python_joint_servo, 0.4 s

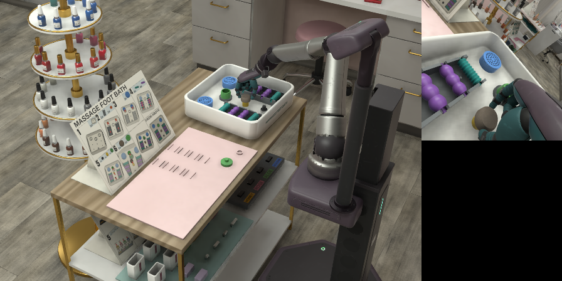R joints 66 35 37 91 16 38 -67, 530 -257 76, 0 0 -100, 95 30 0, 24, tips 15 20 124, 15 73 126, 7 44 64, -10 42 57, -22 41 51. Torso joints 548. Base. Camera -449 1700 1474, 41 -69 -60, -86 -51 0
arm.servo_j([1.155, 0.611, 0.645, 1.590, 0.274, 0.671, -1.165])
arm.gripper.move(0.024)
arm.move_thumb(0.015, 0.020, 0.124)
arm.move_index(0.015, 0.073, 0.126)
arm.move_middle(0.007, 0.044, 0.064)
arm.move_ring(-0.010, 0.042, 0.057)
arm.move_little(-0.022, 0.041, 0.051)
torso.move(0.548)
base.move(0.000, 0.000, 0.000)

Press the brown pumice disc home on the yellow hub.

arm.servo_j([1.143, 0.482, 0.640, 1.656, 0.308, 0.662, -1.054])
arm.gripper.move(0.036)
arm.move_thumb(0.015, 0.012, 0.124)
arm.move_index(0.015, 0.082, 0.126)
arm.move_middle(0.007, 0.044, 0.070)
arm.move_ring(-0.010, 0.040, 0.063)
arm.move_little(-0.022, 0.039, 0.055)
